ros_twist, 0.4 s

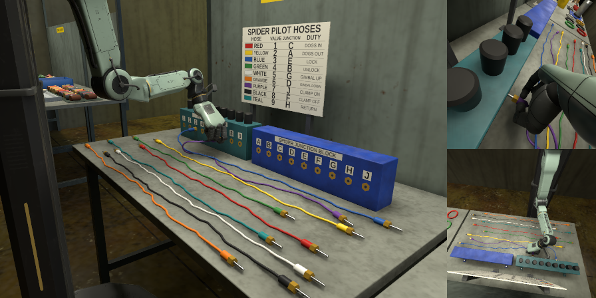R 520 126 53, 10 24 -97, 26 -94 -21, 3, tips 23 40 129, 25 69 130, 8 54 76, -13 52 67. Base. Camera 62 -1089 415, 36 89 -29, 93 -38 0

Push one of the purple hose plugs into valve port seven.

twist: {linear: {x: 0.006, y: 0.004, z: 0.002}, angular: {x: 0.00, y: 0.00, z: 0.00}}
gripper: {position: 0.004}
thumb: {thumb_x: -0.006, thumb_y: -0.022, thumb_z: 0.009}
index: {index_x: -0.002, index_y: 0.020, index_z: 0.010}
middle: {middle_x: 0.000, middle_y: 0.000, middle_z: 0.000}
ring: {ring_x: 0.000, ring_y: 0.000, ring_z: 0.000}
cmd_vel: {linear: {x: 0.000, y: 0.000}, angular: {z: 0.000}}
